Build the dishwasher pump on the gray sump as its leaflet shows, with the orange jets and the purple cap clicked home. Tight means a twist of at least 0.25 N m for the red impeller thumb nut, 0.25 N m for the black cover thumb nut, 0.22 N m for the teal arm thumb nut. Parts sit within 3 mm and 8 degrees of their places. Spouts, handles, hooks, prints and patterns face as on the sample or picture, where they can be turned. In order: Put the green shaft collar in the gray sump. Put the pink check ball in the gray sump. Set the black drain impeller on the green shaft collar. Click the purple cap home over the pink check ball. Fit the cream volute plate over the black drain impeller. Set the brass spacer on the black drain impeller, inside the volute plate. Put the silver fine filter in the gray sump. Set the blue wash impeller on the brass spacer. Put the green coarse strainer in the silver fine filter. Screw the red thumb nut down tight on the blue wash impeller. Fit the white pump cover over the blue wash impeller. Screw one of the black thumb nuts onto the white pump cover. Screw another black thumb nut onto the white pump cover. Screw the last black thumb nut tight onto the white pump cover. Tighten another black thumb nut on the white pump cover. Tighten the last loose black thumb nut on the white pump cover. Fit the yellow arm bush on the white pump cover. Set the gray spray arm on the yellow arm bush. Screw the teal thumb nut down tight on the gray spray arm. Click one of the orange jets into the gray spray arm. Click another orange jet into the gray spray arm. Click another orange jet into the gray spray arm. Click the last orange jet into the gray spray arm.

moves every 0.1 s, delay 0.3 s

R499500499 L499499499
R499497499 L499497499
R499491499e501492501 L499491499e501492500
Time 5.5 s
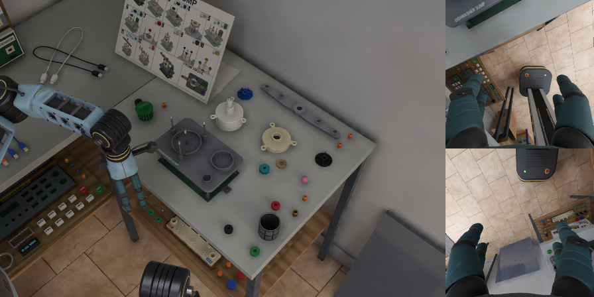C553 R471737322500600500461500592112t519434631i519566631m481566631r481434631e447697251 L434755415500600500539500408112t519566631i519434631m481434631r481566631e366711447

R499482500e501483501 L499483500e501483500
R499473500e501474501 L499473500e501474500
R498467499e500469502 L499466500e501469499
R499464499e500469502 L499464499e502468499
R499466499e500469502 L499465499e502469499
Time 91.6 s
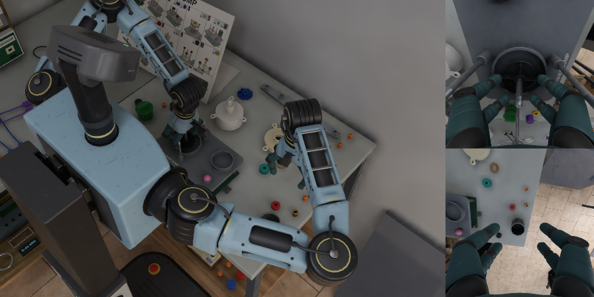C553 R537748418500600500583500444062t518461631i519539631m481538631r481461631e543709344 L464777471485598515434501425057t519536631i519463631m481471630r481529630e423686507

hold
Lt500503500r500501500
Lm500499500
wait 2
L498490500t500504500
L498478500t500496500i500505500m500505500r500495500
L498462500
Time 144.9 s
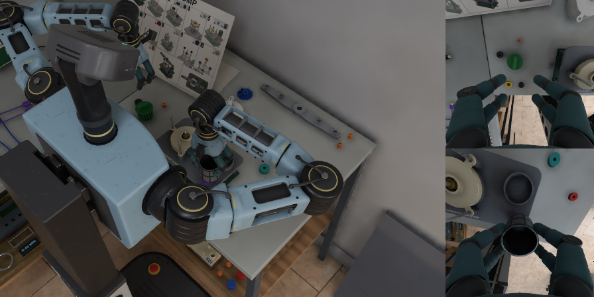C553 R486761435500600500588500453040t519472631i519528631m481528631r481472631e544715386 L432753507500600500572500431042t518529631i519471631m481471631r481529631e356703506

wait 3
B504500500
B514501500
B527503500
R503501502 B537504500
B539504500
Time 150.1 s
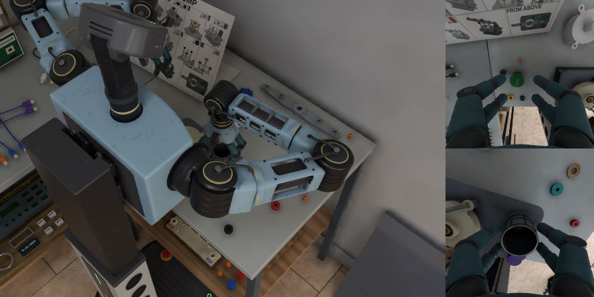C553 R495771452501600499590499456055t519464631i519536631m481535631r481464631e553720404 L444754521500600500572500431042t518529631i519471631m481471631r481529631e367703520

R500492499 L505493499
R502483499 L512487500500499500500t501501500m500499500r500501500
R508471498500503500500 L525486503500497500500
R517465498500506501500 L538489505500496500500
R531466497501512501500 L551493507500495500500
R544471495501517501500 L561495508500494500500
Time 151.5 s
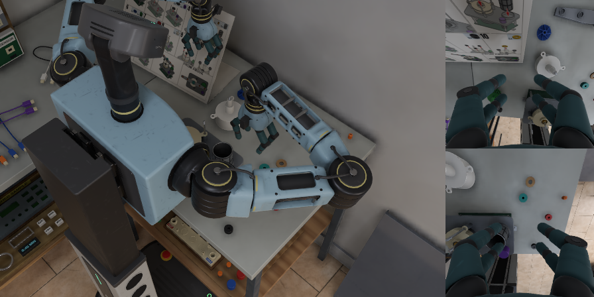C553 R516754450499600500573501432055t519464631i519536631m481535631r481464631e558712388 L483748527499600500581501441043t519530631i519471631m481470631r481529631e404693530

L542521506501496498500
L530532504501497498500
L519545503
L512557503500498499500
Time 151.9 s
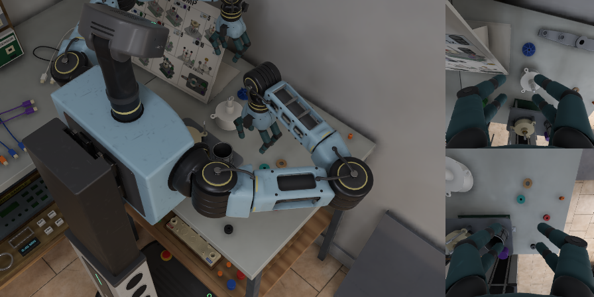C553 R518753450500600500572500431055t519464631i519536631m481535631r481464631e558712387 L504751530499600500585501447043t519530631i519471631m481470631r481529631e428694527

L508565502
L506568501
L505565501
L505558500501500499500e515525492
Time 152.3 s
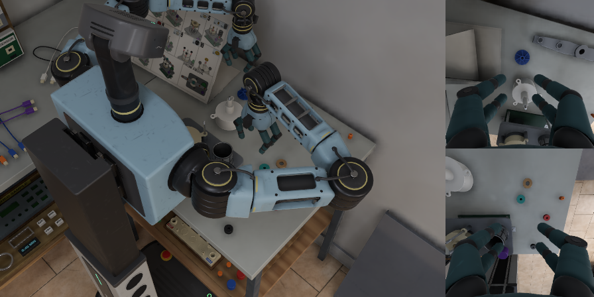C553 R517753450500600500572500431055t519464631i519536631m481535631r481464631e558712387 L510767531499600499586500449043t519530631i519471631m481470631r481529631e435702525

L503546500e511522493
L502534500e508517494
L500520500e507510496
Le503505498
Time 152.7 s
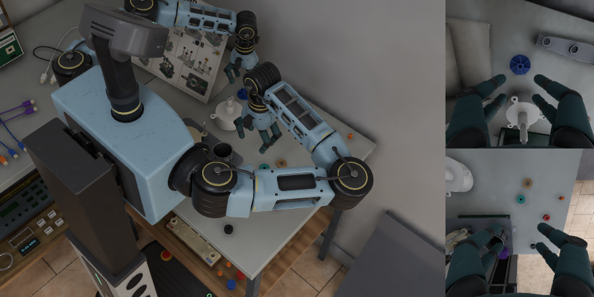C553 R518753450500600500572500431055t519464631i519536631m481535631r481464631e558712387 L512786531499600499586500449043t519530631i519471631m481470631r481529631e439710523

L499503500
hold
R499499499
hold
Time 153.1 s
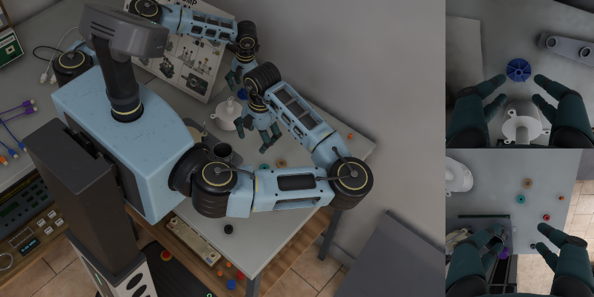C553 R517754450500600500572500431055t519464631i519536631m481535631r481464631e558712387 L513791531500600500586500449043t519530631i519471631m481470631r481529631e440713522

hold
hold
R498500500 L498499501
hold
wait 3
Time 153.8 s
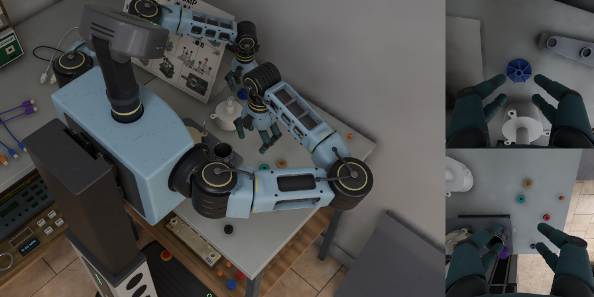C553 R517753450500600500572500431055t519464631i519536631m481535631r481464631e558712387 L512791532500600500586500449043t519530631i519471631m481470631r481529631e440713522

L499506500
L499513500
L499519500
R499499500 L499520500
L499518499
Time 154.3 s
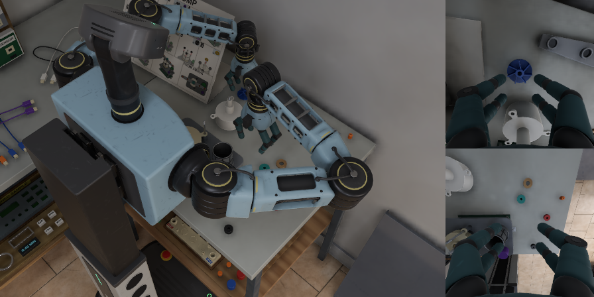C553 R517754450500600500572500431055t519464631i519536631m481535631r481464631e558712387 L512792532500600500586500449043t519530631i519471631m481470631r481529631e440714522

L499514499
L499509499
hold
hold
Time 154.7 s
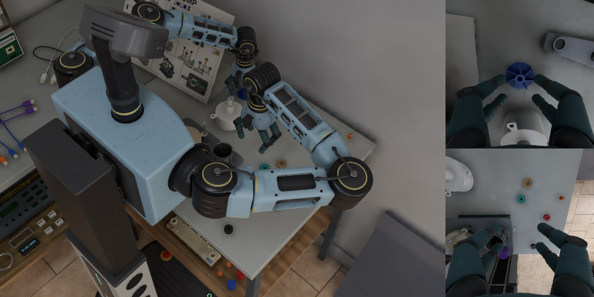C553 R517753450500600500572500431055t519464631i519536631m481535631r481464631e558712387 L512798532500600500586500449043t519530631i519471631m481470631r481529631e441717521

L498500499t500495500i500506500m500506500r500494500
Lt500489500i500512500m500512500r500488500
Lt500489500i500512500m500512500r500488500
Lt500497501i500502500m500502500r500499500
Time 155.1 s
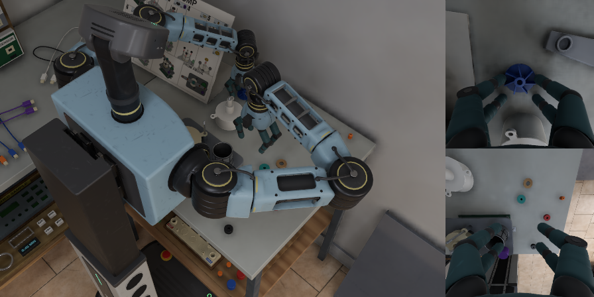C553 R517753450500600500572500431055t519464631i519536631m481535631r481464631e558712387 L513800532500600500586500449043t519530631i519471631m481470631r481529631e442718521

Lt500498499i500505498m500502499r500499499
L499501500t500495497i500511496m500506497r500495497
Lt500493497i500513495m500509496r500491496
hold
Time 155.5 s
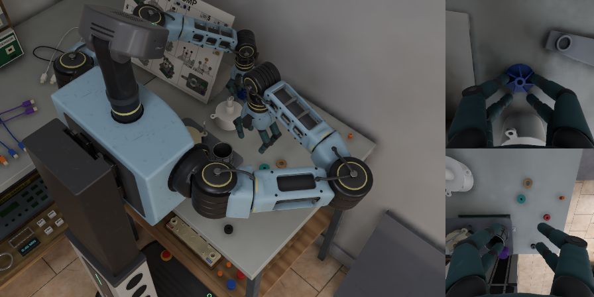C553 R517753450500600500572500431055t519464631i519536631m481535631r481464631e558712387 L512800532500600500586500449032t519524632i519476632m481480631r481521631e441717521

Lr500496499
Lm500501500
hold
hold
